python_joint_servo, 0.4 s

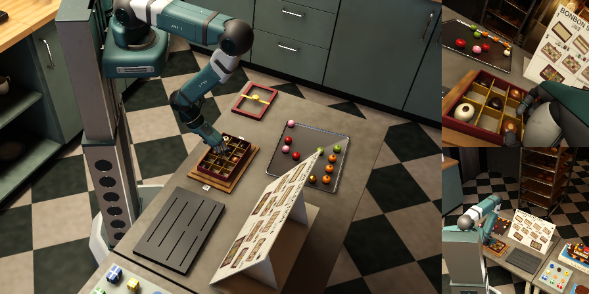R joints 31 83 136 -77 19, 306 -120 46, 14 14 -98, 69 -72 0, 20, tips 17 23 107, 17 71 108, 6 44 72. Torso joints 860. Base. Camera 228 -1265 1231, 6 70 -71, 100 -6 2
arm.servo_j([0.547, 1.449, 2.367, -1.345, 0.323])
arm.gripper.move(0.020)
arm.move_thumb(0.017, 0.023, 0.107)
arm.move_index(0.017, 0.071, 0.108)
arm.move_middle(0.006, 0.044, 0.072)
torso.move(0.860)
base.move(0.000, 0.000, 0.000)

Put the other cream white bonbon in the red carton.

arm.servo_j([0.523, 1.305, 2.383, -1.220, 0.249])
arm.move_thumb(0.017, 0.022, 0.107)
arm.move_middle(0.006, 0.044, 0.074)
